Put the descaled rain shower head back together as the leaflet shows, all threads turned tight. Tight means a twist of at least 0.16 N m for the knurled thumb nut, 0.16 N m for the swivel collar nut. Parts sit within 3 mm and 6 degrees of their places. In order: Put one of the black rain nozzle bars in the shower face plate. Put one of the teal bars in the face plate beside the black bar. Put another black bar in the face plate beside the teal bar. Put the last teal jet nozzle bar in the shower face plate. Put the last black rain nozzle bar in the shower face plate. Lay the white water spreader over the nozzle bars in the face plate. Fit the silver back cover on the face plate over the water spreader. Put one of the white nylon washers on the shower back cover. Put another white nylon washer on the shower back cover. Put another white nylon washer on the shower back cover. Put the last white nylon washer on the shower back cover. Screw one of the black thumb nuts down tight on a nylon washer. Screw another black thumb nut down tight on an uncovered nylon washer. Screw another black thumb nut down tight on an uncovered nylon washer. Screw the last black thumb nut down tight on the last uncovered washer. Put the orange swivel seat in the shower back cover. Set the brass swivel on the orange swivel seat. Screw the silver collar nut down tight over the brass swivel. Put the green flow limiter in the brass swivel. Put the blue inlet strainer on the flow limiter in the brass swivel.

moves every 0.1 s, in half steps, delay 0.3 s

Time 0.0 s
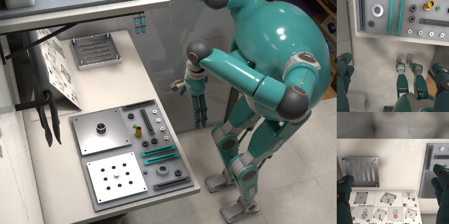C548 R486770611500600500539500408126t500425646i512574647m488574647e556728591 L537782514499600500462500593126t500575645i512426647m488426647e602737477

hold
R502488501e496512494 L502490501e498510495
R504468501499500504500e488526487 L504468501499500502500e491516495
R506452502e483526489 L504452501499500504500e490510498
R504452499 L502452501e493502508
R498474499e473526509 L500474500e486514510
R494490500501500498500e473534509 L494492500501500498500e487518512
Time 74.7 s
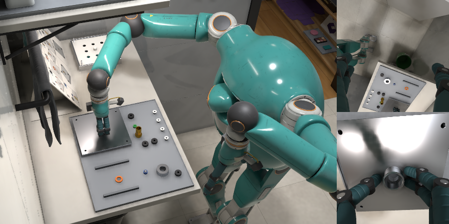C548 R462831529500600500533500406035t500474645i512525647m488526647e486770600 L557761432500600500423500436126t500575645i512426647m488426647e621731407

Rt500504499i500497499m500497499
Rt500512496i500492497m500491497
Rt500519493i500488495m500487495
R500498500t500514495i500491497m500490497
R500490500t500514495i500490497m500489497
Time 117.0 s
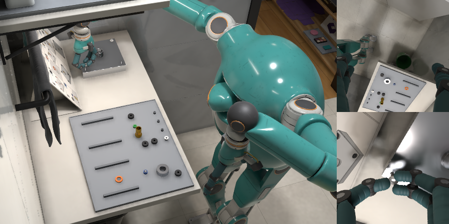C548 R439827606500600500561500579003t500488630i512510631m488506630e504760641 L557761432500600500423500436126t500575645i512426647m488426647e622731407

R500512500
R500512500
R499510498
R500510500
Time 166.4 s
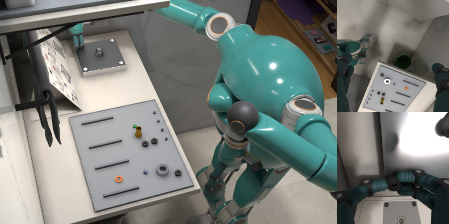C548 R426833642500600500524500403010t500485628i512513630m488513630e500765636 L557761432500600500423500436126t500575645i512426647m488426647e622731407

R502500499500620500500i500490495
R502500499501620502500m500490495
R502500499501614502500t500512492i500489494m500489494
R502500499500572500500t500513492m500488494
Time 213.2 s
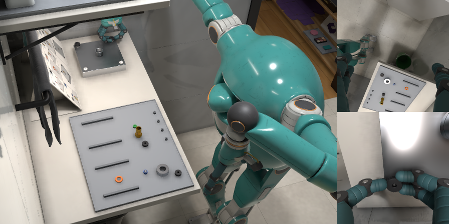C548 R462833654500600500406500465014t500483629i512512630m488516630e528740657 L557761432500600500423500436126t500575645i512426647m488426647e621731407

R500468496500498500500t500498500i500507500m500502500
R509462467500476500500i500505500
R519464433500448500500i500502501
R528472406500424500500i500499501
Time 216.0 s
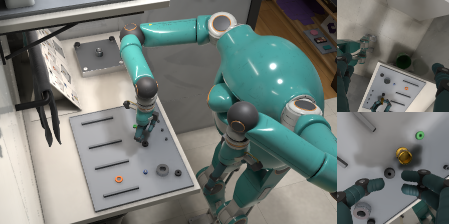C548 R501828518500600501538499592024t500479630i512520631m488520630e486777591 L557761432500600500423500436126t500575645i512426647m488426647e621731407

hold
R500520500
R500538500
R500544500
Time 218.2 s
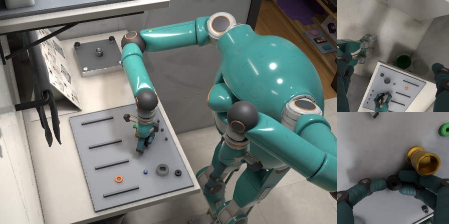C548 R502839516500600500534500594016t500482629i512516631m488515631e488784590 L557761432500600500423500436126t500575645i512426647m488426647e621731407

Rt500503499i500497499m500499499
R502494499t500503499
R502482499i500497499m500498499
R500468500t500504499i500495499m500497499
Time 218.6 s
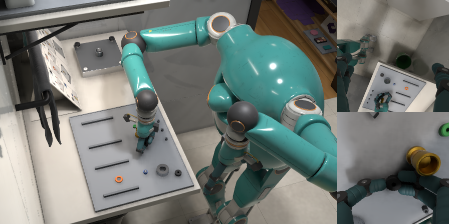C548 R502839516500600500534500594015t500483629i512515630m488515630e488784590 L557761432500600500423500436126t500575645i512426647m488426647e621731407

R498460501i500495498
R497448503500492500500t500504498m500497499
R494430507500476500500t500505498i500495498m500497499
R484416521500460500500
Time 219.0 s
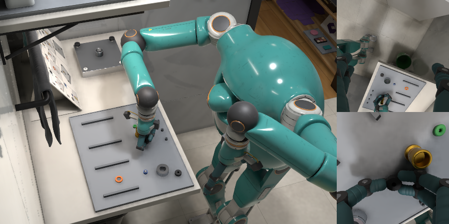C548 R502835516500600500534500594014t500483629i512515631m488514630e487782589 L557761432500600500423500436126t500575645i512426647m488426647e621731407

R468416546502448499500
R455426567502442499500m500496499
R443444582500440500500i500494497
R438464590499438498500t500506497m500496498
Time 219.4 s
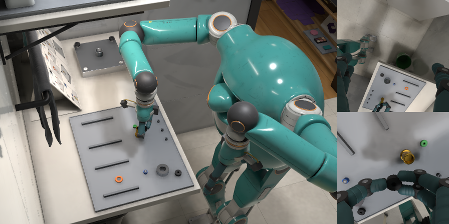C548 R498817521500600500508500600014t500484629i512515631m488514630e486770594 L557761432500600500423500436126t500575645i512426647m488426647e622731407

R434482596501438497500m500496498
R433492599502438499500
R433500599500440500500
R434506596500440500500
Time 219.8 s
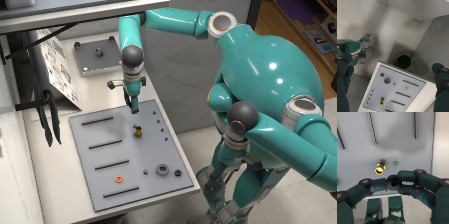C548 R487808537500600500469501595013t500484629i512515631m488514630e487765608 L557761432500600500423500436126t500575645i512426647m488426647e622731407

R434512596500438500500
R434516596500438500500
R434518596500438500500
R434522596501438502500
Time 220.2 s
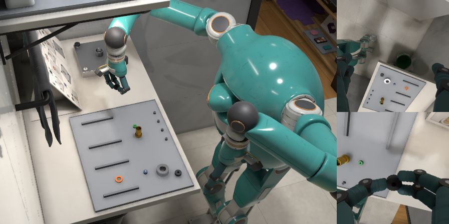C548 R473809558501600500431501573013t500484629i512515631m488514630e494762627 L557761432500600500423500436126t500575645i512426647m488426647e622731407

R435524593501440502500
R437528593500440500500
R435530593500438500500
R437534593500438500500
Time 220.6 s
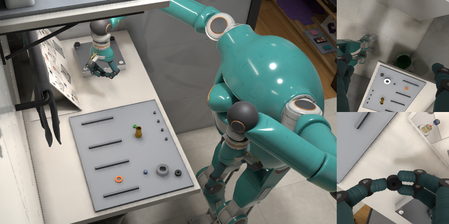C548 R458813579500600500407500536013t500484629i512515631m488514630e502760639 L557761432500600500423500436126t500575645i512426647m488426647e622731407

R439540592501438502500
R448542576501448502500
R462540553503464501500
R479530529503482501500
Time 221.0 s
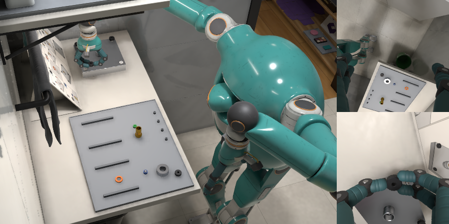C548 R443821602501600499401501486013t500484629i512515631m488514630e505761643 L557761432500600500423500436126t500575645i512426647m488426647e622731407

R492516512500492500500
hold
R500498500501500502500
hold
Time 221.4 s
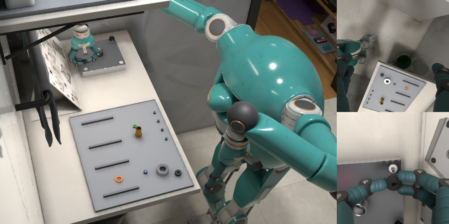C548 R438827610500600500405500470013t500484629i512515631m488514630e505764642 L557761432500600500423500436126t500575645i512426647m488426647e622731407

hold
R501502497
R502504495
R503506492
R503506490
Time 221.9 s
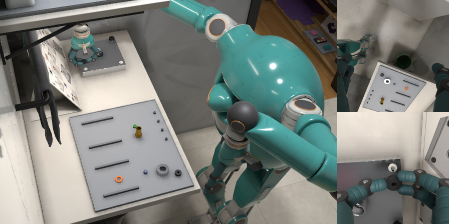C548 R437827610500600500405500469013t500484629i512515631m488514630e505764642 L557761432500600500423500436126t500575645i512426647m488426647e621731407

R503506490
R503506492
R502508495
R501510497
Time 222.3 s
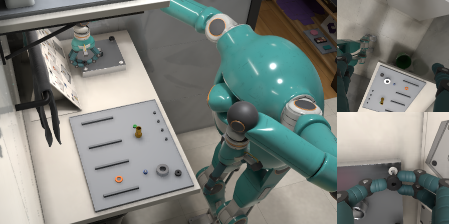C548 R438829608500600500405500469013t500484629i512515631m488514630e505765642 L557761432500600500423500436126t500575645i512426647m488426647e621731407

R501512497
R500512500
R500508500
hold
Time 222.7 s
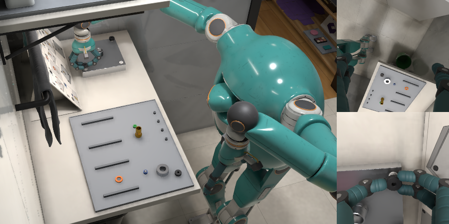C548 R438830607500600500405500469013t500484629i512515631m488514630e504766642 L557761432500600500423500436126t500575645i512426647m488426647e621731407

hold
R500500500499516498500i500494498m500495497
R500500500500536500500t500507497m500494497
R499500498500570500500
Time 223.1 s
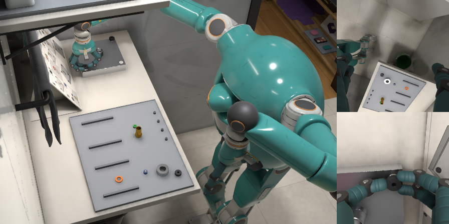C548 R439832607500600500405500469013t500484629i512514630m488514630e504766642 L557761432500600500423500436126t500575645i512426647m488426647e621731407

R499500498500600500500i500494497
R499500498500612500500e500494500
R499500498501618502500
R497500499501618502500
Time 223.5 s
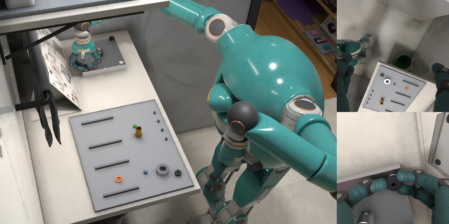C548 R439832607500600500400500497012t500484629i512513630m488513630e504766642 L557761432500600500423500436126t500575645i512426647m488426647e621731407

R498500501501616502500
R498500501500618500500
R498500501500618500500
R498500501501618502500
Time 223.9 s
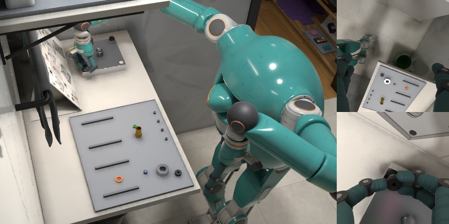C548 R438832606500600500432500573012t500484629i512513630m488513630e504766642 L557761432500600500423500436126t500575645i512426647m488426647e621731407

R498502501501618502500
R498502501500616500500
R499500503500616500500
R499500503500618500500
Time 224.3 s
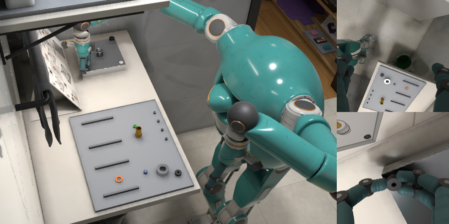C548 R438832606500600500511500599012t500484629i512513630m488513630e504766642 L557761432500600500423500436126t500575645i512426647m488426647e621731407

R499502503500618500500
R501502502500616500500
R501502502500616500500
R501502502500618500500
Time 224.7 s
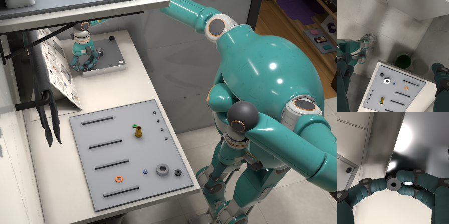C548 R438832607500600500583500556012t500484629i512513630m488513630e504766642 L557761432500600500423500436126t500575645i512426647m488426647e621731407

R501502502502618499500
R503500501502618499500
R503502501501618502500e501492502
R503502501501618502500
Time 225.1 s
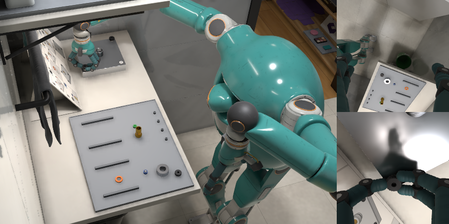C548 R438832607500600500596500473012t500484629i512513630m488513630e504766642 L557761432500600500423500436126t500575645i512426647m488426647e621731407

R502500499500618500500
R502502499500618500500
R502502499501616502500
R502500499501616502500
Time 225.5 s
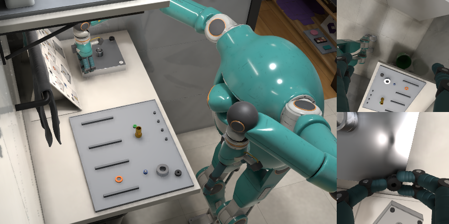C548 R438832607500600501532500405012t500484629i512513630m488513630e504766641 L557761432500600500423500436126t500575645i512426647m488426647e621731407

R502500499500610500500
R502502499500568500500
R500502500500526500500
Rt500507496i500495498
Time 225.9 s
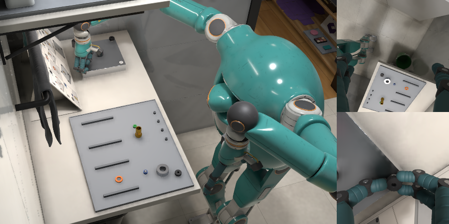C548 R438832607500600500458500409012t500484629i512513630m488513630e504766642 L557761432500600500423500436126t500575645i512426647m488426647e621731407

hold
Rt500506497i500496499m500496498
R500500500501498502500t500502499i500499499m500498499
R500500500501496502500t500499500i500501500m500501500
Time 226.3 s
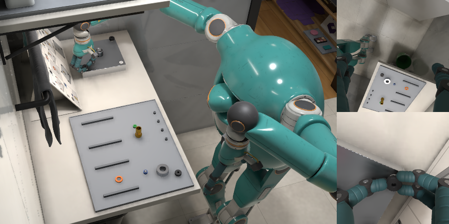C548 R438832607501600500432501427012t500484629i512513630m488513630e504766642 L557761432500600500423500436126t500575645i512426647m488426647e621731407

R500500500500494500500t500498500i500502500m500502500
R500502500500494500500t500497500i500503500m500503500
R499502498498492501500t500496500i500503500m500504500
R500500500500480500500i500503500
R498498501500442500500i500503500
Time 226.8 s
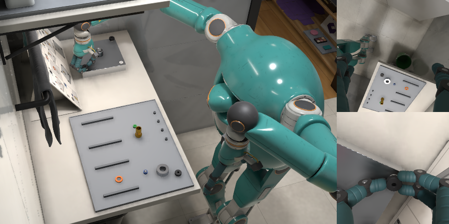C548 R439832607500600500434500425015t500483629i512515630m488515630e504766642 L557761432500600500423500436126t500575645i512426647m488426647e621731407

R498500501500404500500m500502500
R498500501499386498500
R498500501499382498500
R498500501500382500500
